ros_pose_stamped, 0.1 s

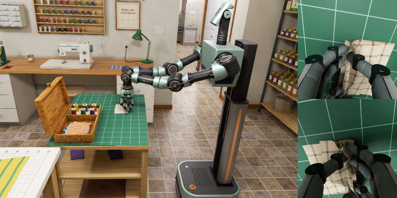R 659 -51 884, 1 1 -100, -100 8 -1, 0, tips 0 -5 146, 12 7 147, -12 6 148. L 655 46 883, 1 -1 -100, 99 11 1, 0, tips 0 6 147, 12 -5 147, -12 -5 148. Base. Camera 593 1492 1582, -5 -92 -40, -100 4 3
right_pose: {position: {x: 0.6587, y: -0.0514, z: 0.8843}, orientation: {x: -0.679, y: 0.734, z: 0.001, w: 0.006}}
right_gripper: {position: 0.0000}
right_thumb: {thumb_x: 0.0000, thumb_y: -0.0048, thumb_z: 0.1465}
right_index: {index_x: 0.0115, index_y: 0.0065, index_z: 0.1473}
right_middle: {middle_x: -0.0115, middle_y: 0.0064, middle_z: 0.1482}
left_pose: {position: {x: 0.6551, y: 0.0457, z: 0.8834}, orientation: {x: 0.667, y: 0.745, z: -0.001, w: 0.006}}
left_gripper: {position: 0.0000}
left_thumb: {thumb_x: 0.0000, thumb_y: 0.0059, thumb_z: 0.1467}
left_index: {index_x: 0.0115, index_y: -0.0053, index_z: 0.1474}
left_middle: {middle_x: -0.0115, middle_y: -0.0052, middle_z: 0.1480}
base: {forward: 0.0000, left: 0.0000, turn_left: 0.000}

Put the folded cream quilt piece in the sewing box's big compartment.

right_pose: {position: {x: 0.6567, y: -0.0510, z: 0.8940}, orientation: {x: -0.679, y: 0.734, z: 0.004, w: 0.009}}
right_gripper: {position: 0.0005}
right_thumb: {thumb_x: 0.0000, thumb_y: 0.0110, thumb_z: 0.1388}
right_index: {index_x: 0.0115, index_y: -0.0059, index_z: 0.1420}
right_middle: {middle_x: -0.0115, middle_y: -0.0083, middle_z: 0.1413}
left_pose: {position: {x: 0.6541, y: 0.0464, z: 0.8931}, orientation: {x: 0.667, y: 0.745, z: -0.001, w: 0.006}}
left_thumb: {thumb_x: 0.0000, thumb_y: -0.0110, thumb_z: 0.1381}
left_index: {index_x: 0.0115, index_y: 0.0071, index_z: 0.1417}
left_middle: {middle_x: -0.0115, middle_y: 0.0087, middle_z: 0.1420}
base: {forward: -0.0002, left: 0.0000, turn_left: 0.000}
